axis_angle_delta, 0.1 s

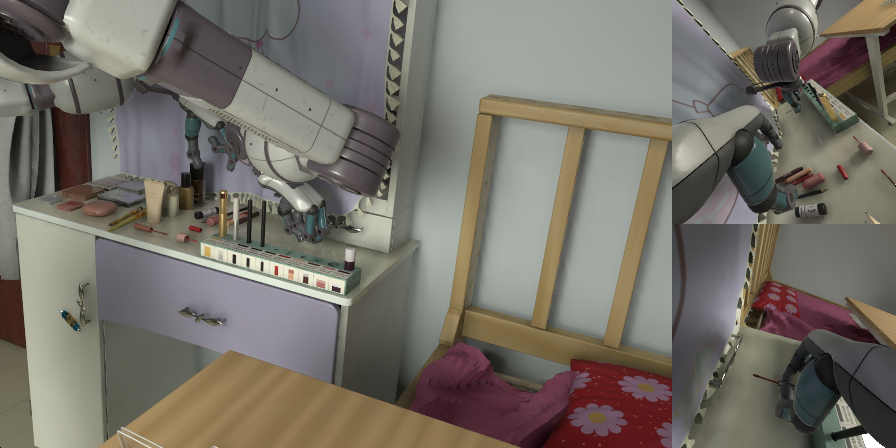R 714 -159 35, 19 -2 -98, -17 -99 -1, 0, tips 24 43 133, 27 70 135, 9 56 78. L 746 123 145, 7 -9 -99, -15 98 -10, 44, tips 19 -14 150, 21 -102 151, 8 -54 93. Base. Camera -440 -879 551, 82 46 -33, 51 -86 8

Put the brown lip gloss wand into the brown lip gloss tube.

right position: -1.0 0.2 2.5; rotation: 0.14 0.46 0.88 10.3; thumb: 0.2 0.7 -0.3; index: 0.1 -0.7 -0.4; middle: 0.0 0.0 0.0
left position: 0.6 -1.1 0.2; rotation: -0.16 0.03 0.99 9.6; gripper: 4.4; thumb: 0.0 0.0 0.0; index: 0.0 0.0 -0.1; middle: 0.1 0.1 0.0
base: 0.0 0.0 0.0
